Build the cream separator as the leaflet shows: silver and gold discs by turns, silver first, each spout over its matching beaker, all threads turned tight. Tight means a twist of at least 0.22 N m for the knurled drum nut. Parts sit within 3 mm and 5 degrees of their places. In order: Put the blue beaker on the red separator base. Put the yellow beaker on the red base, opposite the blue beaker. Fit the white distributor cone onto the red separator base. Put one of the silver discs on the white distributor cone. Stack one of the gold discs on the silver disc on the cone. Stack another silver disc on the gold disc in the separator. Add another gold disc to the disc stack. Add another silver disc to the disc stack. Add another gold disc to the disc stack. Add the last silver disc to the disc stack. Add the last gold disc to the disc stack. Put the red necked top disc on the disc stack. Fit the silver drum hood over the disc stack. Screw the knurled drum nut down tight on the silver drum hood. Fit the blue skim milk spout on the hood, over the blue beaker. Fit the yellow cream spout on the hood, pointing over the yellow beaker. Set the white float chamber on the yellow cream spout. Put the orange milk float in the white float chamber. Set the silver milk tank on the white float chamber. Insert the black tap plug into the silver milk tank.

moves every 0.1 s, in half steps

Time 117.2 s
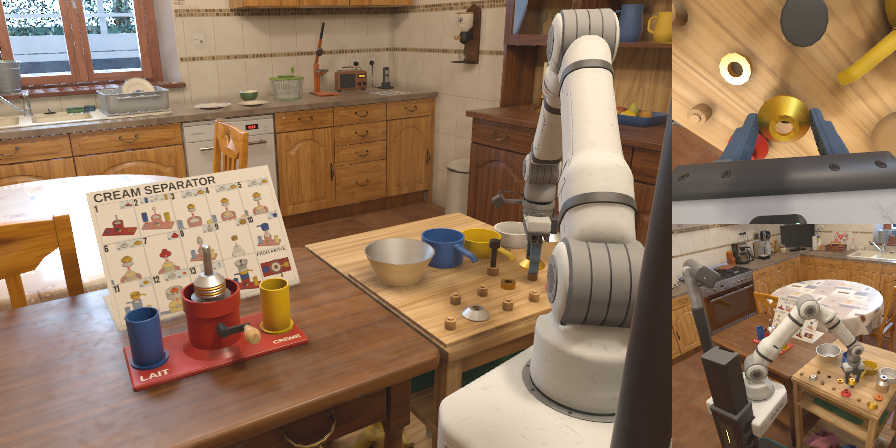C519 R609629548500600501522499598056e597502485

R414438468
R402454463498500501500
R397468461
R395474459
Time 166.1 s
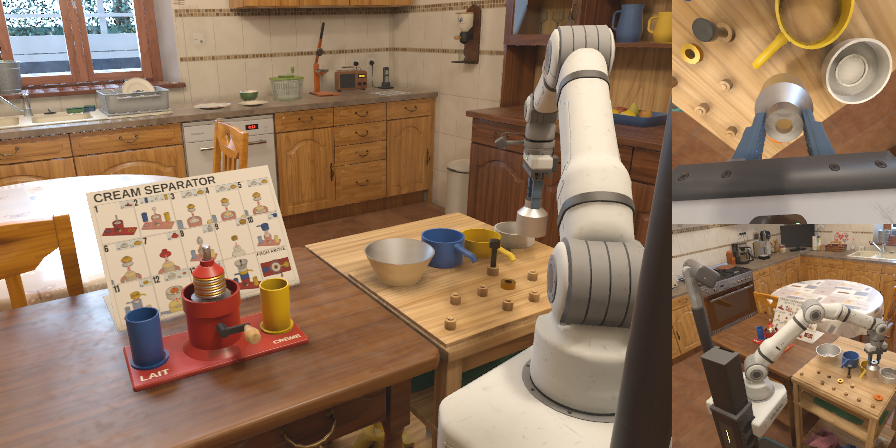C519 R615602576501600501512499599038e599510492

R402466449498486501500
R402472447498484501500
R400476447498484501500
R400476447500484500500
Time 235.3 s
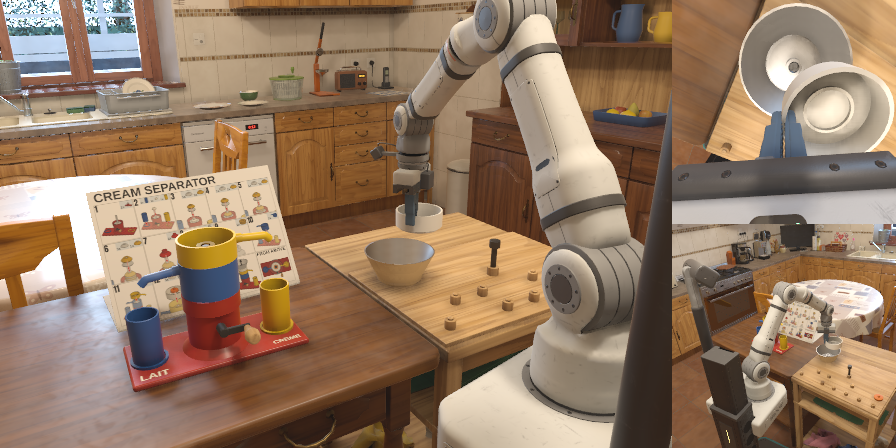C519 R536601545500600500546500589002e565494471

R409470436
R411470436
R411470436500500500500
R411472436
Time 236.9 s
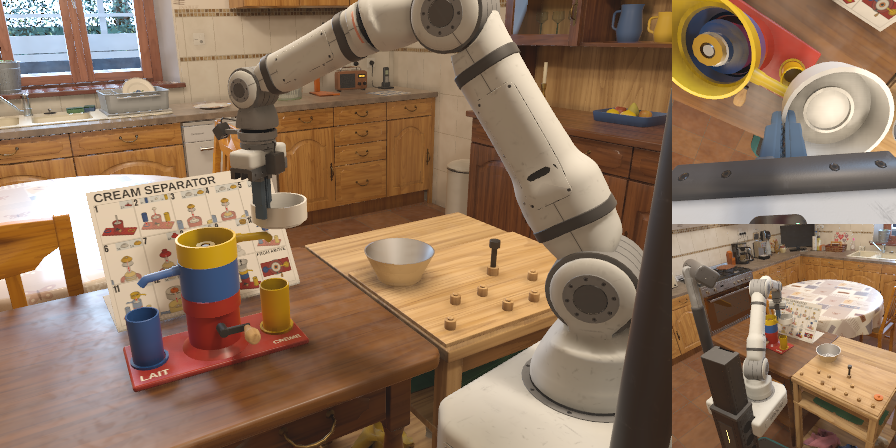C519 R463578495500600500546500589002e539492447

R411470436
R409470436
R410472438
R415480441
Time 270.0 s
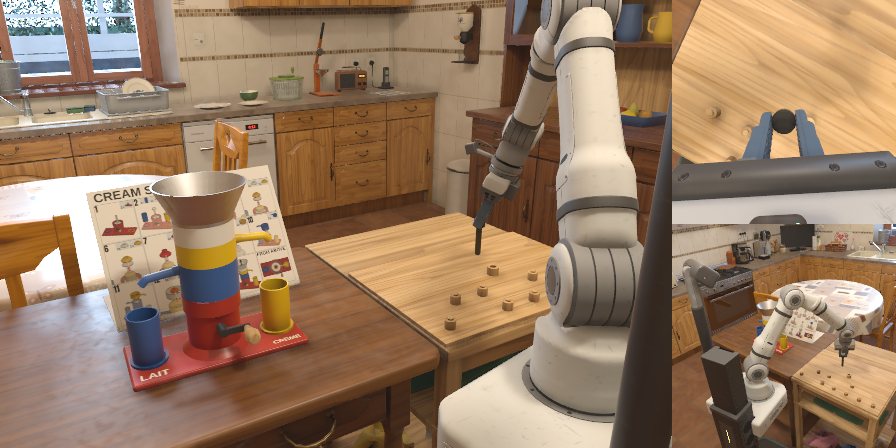C519 R576604552470594516546499589024e589492471

R408446455
R408446455
R408446455
R408446453
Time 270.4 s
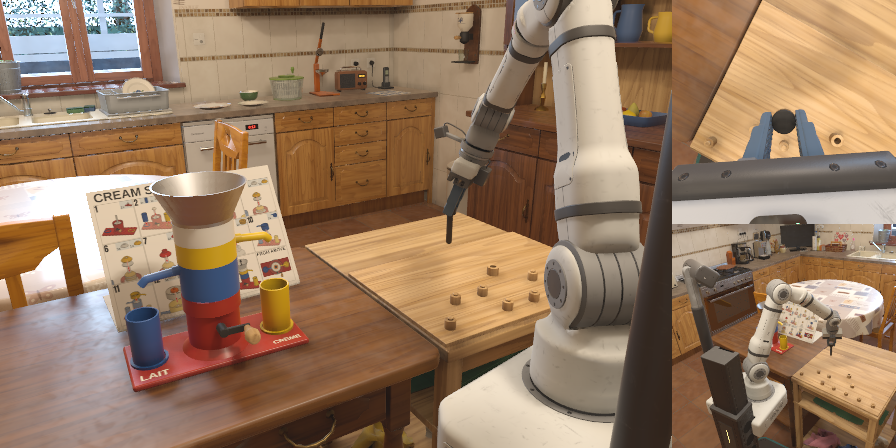C519 R557593543470594516546499589024e582485458

R408446455
R408446455
R408446455
R408446455
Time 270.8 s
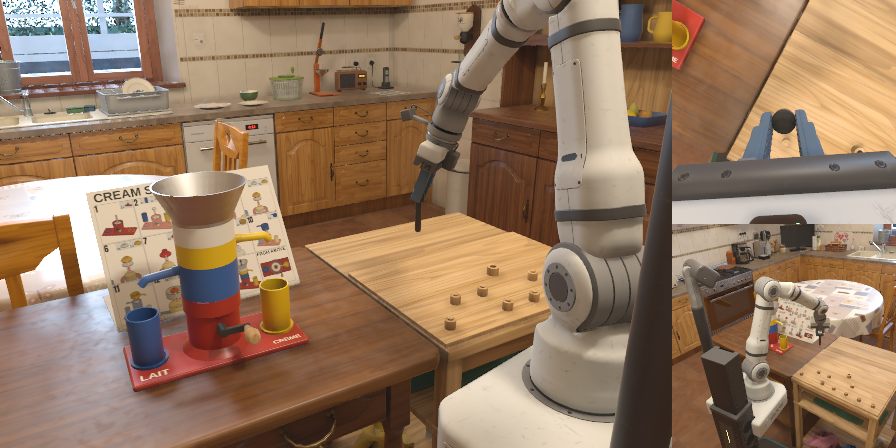C519 R541583535470594516546499589024e578481447

R408446455
R408446455
R408446455
R408446455
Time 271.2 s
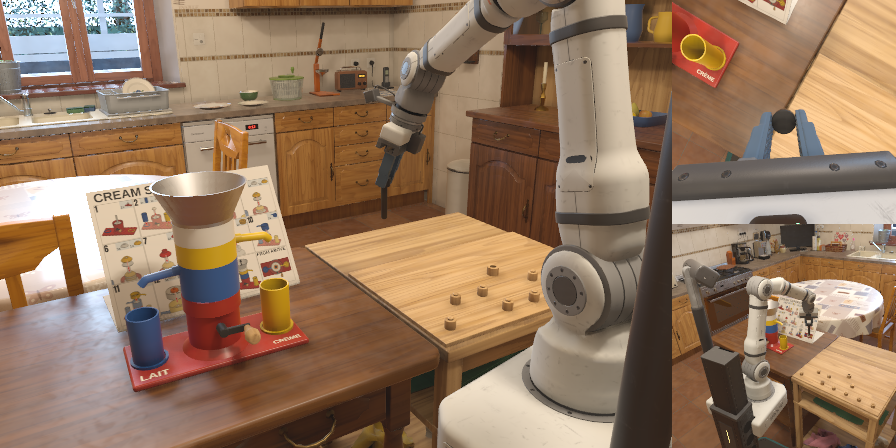C519 R519570525470594516546499589024e575479438

R409446457
R409446457
R408448455
R408448455
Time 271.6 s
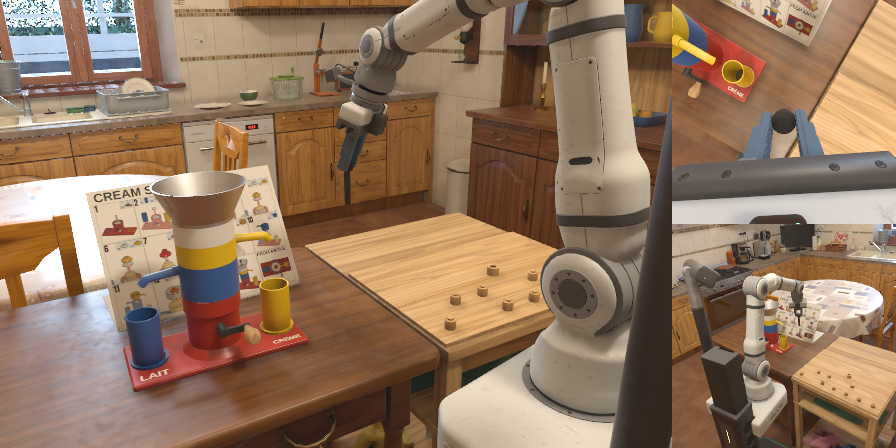C519 R502561517470594516546499589024e573479435

R408446455
R409446457
R408446455
R408446455
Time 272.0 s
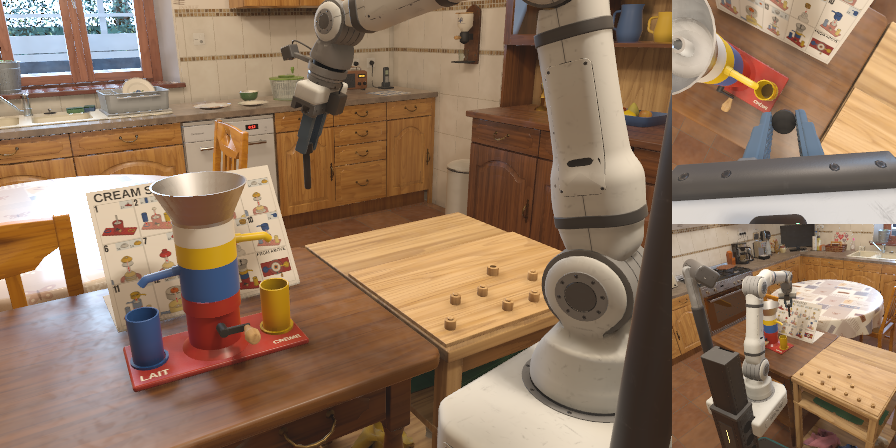C519 R481548506470594516546500589024e568479434

R408446455
R409446457
R408448455
R406450456
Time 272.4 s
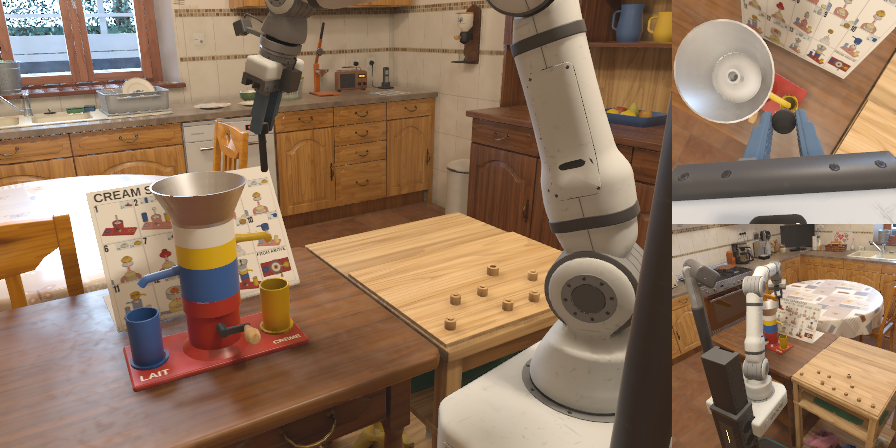C519 R462537497470594516546500589024e559482436

R404454454
R404462454
R408484455
R418508461
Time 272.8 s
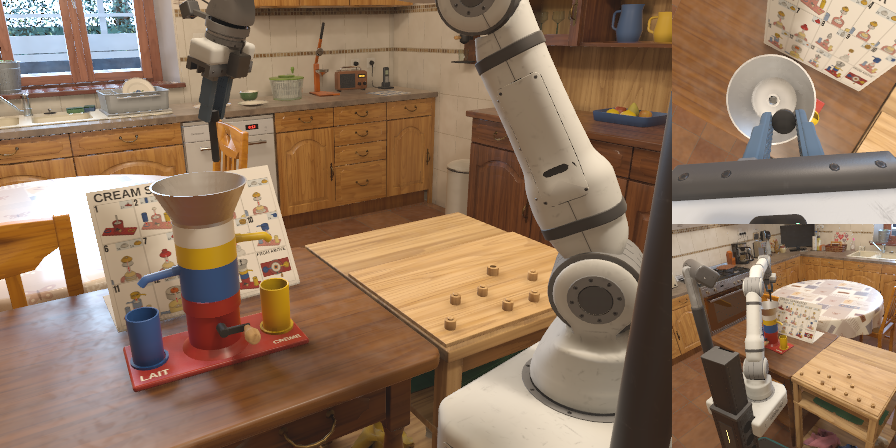C519 R442532488470594516546500589024e545487438

R447528475
R476536490
R495524497
hold
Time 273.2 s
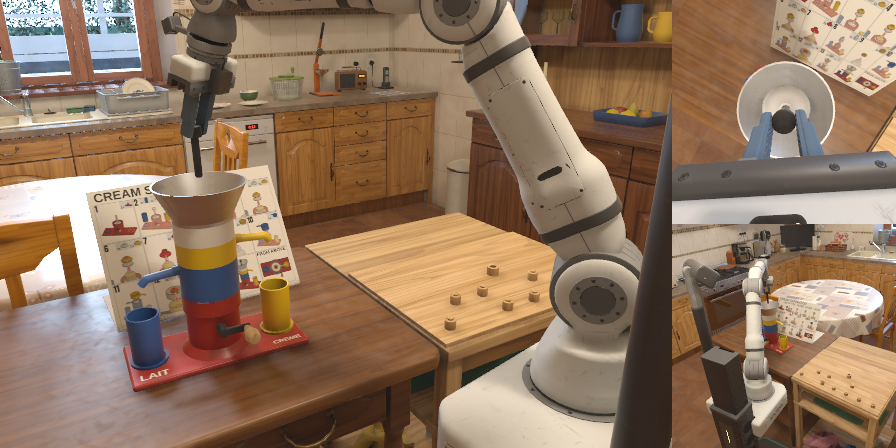C519 R437537486469594516546500589024e540489438

R500500500
hold
hold
hold
R500510500
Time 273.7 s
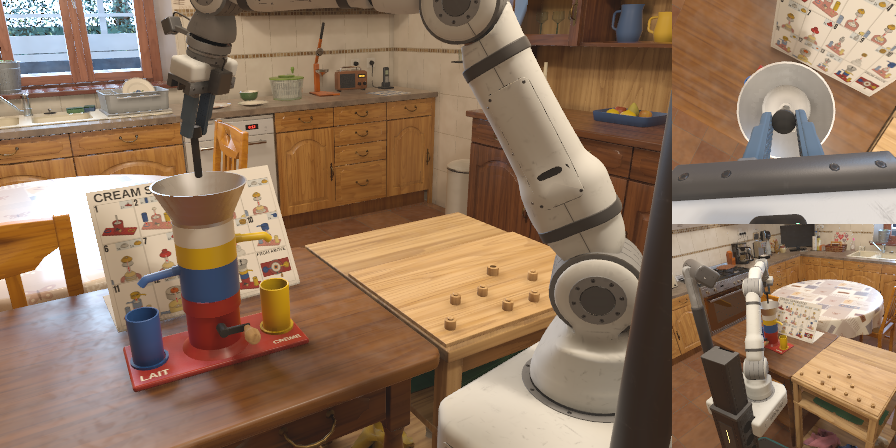C519 R437537486469594516546500589024e540489438

R502524499
R502540499
R500548500
R500542500
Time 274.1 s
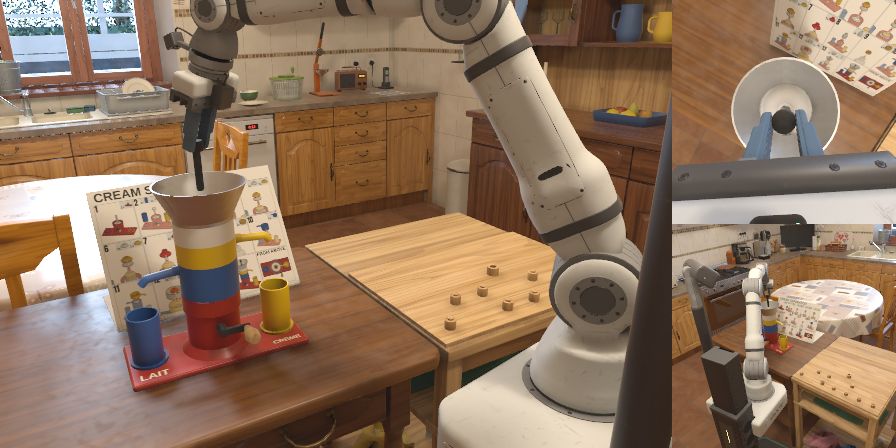C519 R437544486469594516546500589024e541489438

R500532500
R502520499
R502516499
R500512500
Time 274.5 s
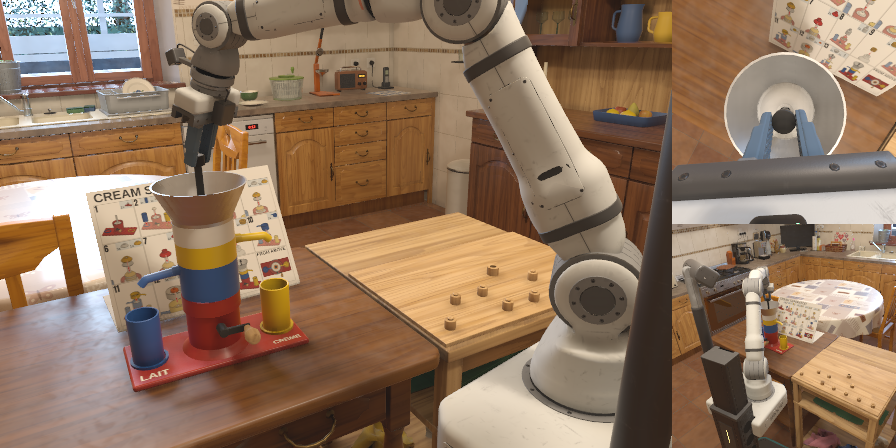C519 R437550486469594516546500589024e541489438

R500514500
R499522498
R500530500
R500532500
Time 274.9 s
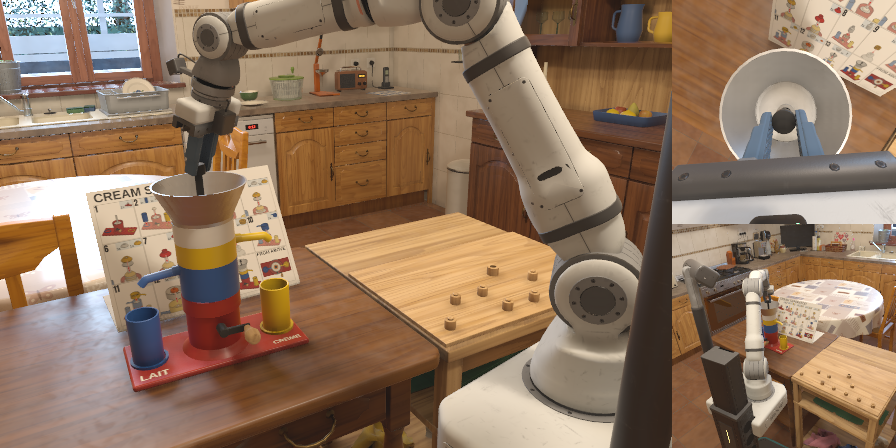C519 R437554486469594516546500589024e540489438

R500528500
R502522499
R500526500
hold
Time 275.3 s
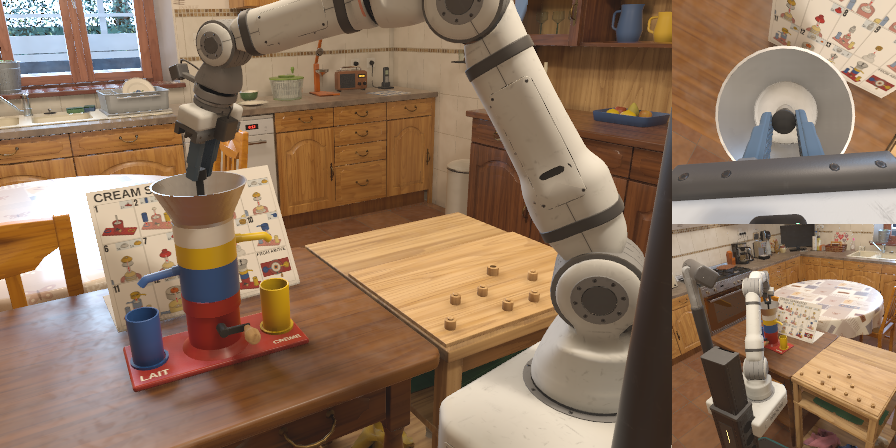C519 R437556486467593517546500589024e541489438

R498524501
R498514501
R500504500
R500502500
R500502500499502498500
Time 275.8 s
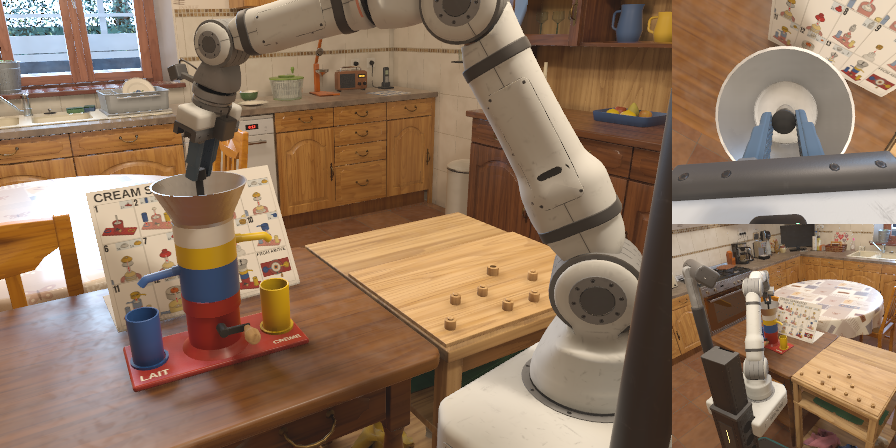C519 R437556486469594516546500589024e540489438

hold
hold
R502502499500500500510
hold
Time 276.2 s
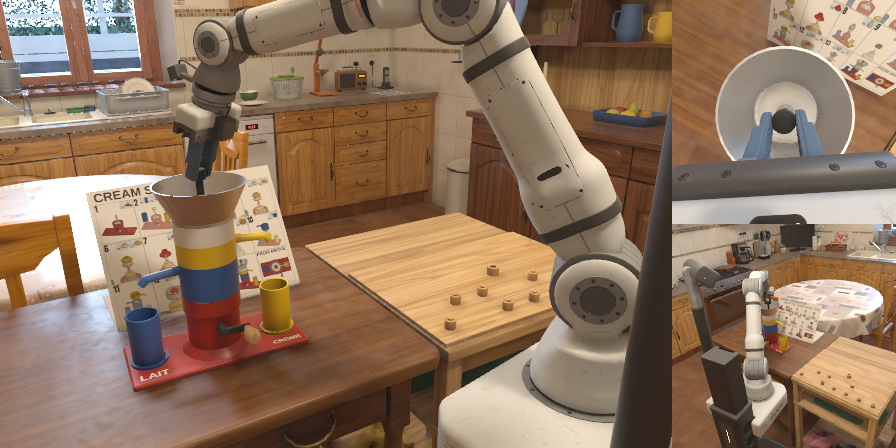C519 R437556486469594516547500588024e540489438

hold
R500500500
R500494500
R504472499
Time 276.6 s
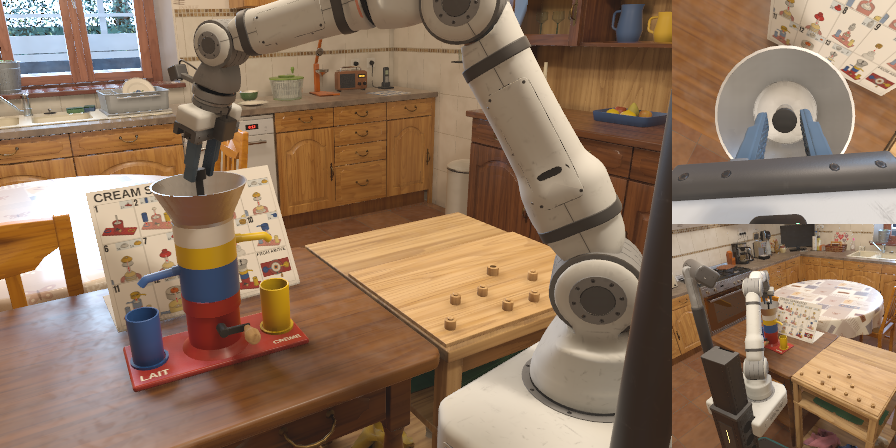C519 R437556486469594517547500588034e540489438

R514450498
R551450498
R591466497500500500526
R613478497
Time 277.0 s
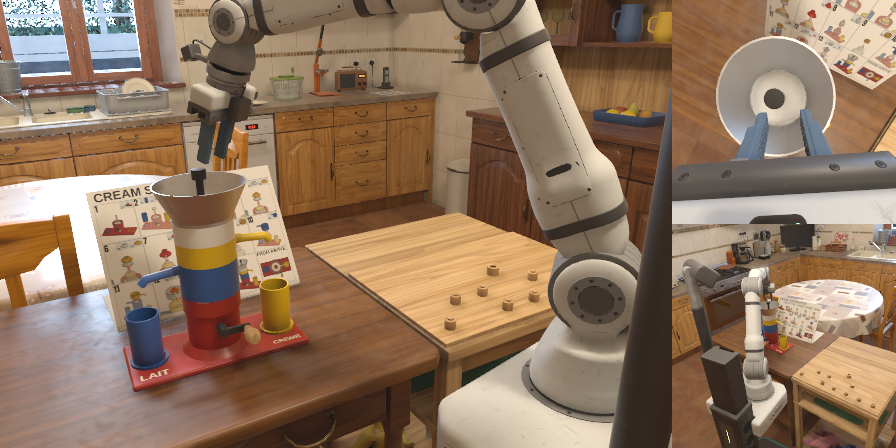C519 R447547485469594517547500588034e549485435

R617484496
R615490494
R615488494
R611488496499500498500
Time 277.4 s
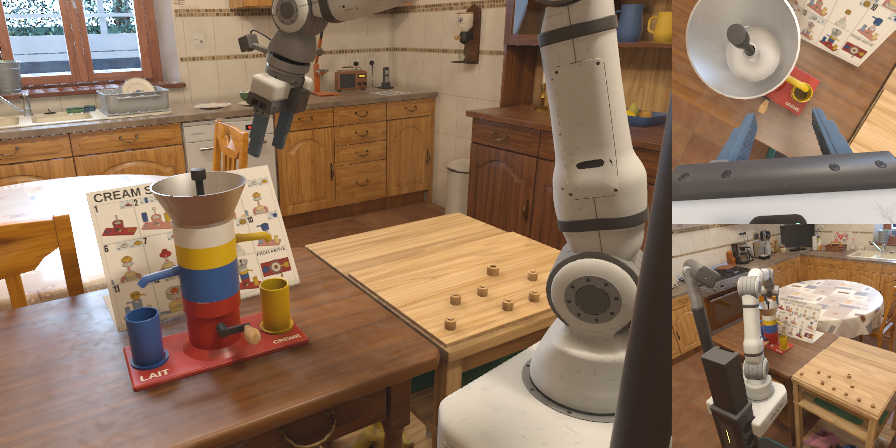C519 R468545484468593517547500588060e569478427

R599492497
R570506499
R543516498
R518516499
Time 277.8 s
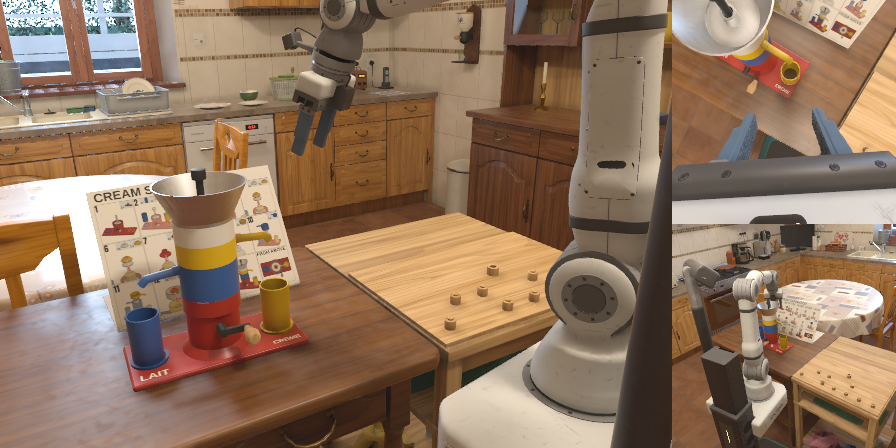C519 R486545484469594516547500588060e581477421

hold
hold
hold
hold
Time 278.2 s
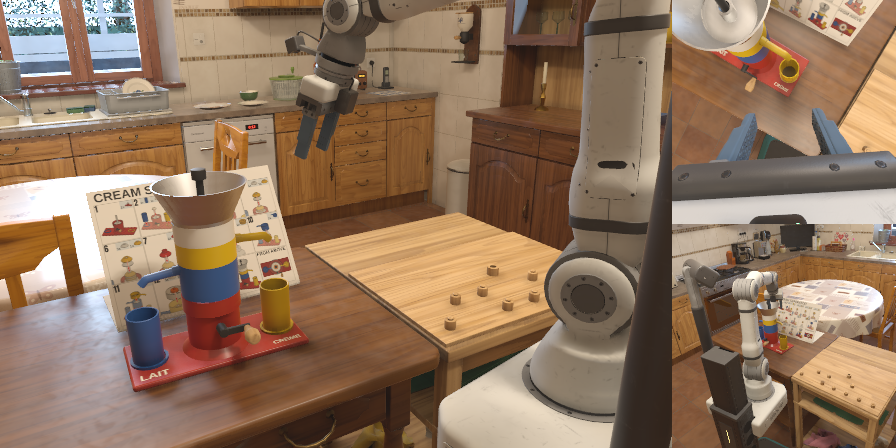C519 R487546484469594517547500588060e581477421

hold
hold
hold
hold
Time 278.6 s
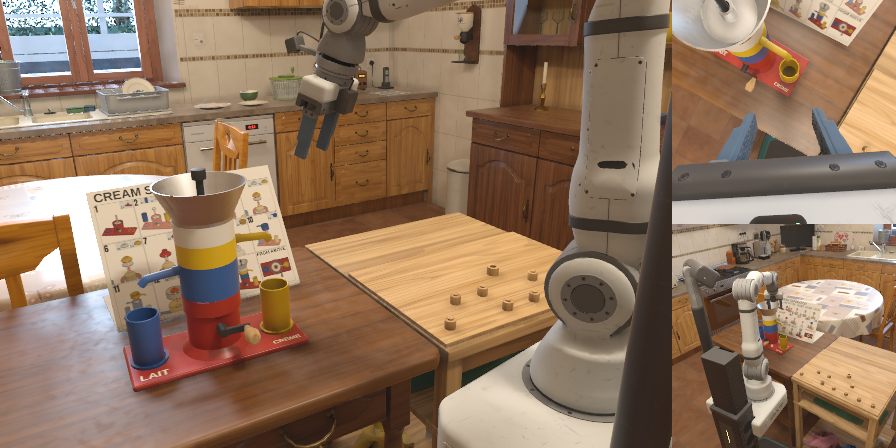C519 R487546484469594516547500588060e581477421

done
